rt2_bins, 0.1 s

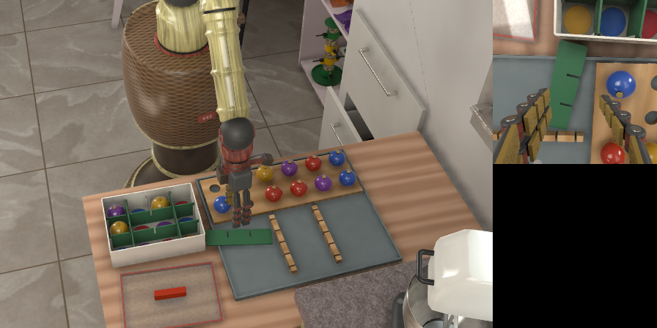R 642 -109 105, 0 1 -100, -100 9 0, 67. Base. Camera 1717 -641 1557, -61 32 -73, 43 90 3

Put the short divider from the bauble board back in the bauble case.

0 132 128 126 128 128 114 125 128 128 128
